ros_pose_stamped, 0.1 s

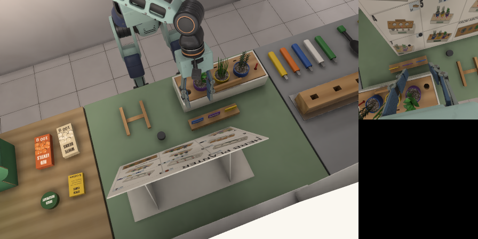R 566 27 139, 29 -2 -96, -1 -100 2, 67. Base. Camera 950 -140 891, -40 10 -91, 35 94 -5
pose: {position: {x: 0.5664, y: 0.0274, z: 0.1386}, orientation: {x: 0.989, y: -0.005, z: 0.146, w: 0.008}}
gripper: {position: 0.0666}
base: {forward: 0.0000, left: 0.0000, turn_left: 0.000}

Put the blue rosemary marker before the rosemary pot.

pose: {position: {x: 0.5830, y: 0.0158, z: 0.1046}, orientation: {x: 0.992, y: 0.000, z: 0.128, w: 0.007}}
base: {forward: 0.0001, left: 0.0001, turn_left: 0.000}
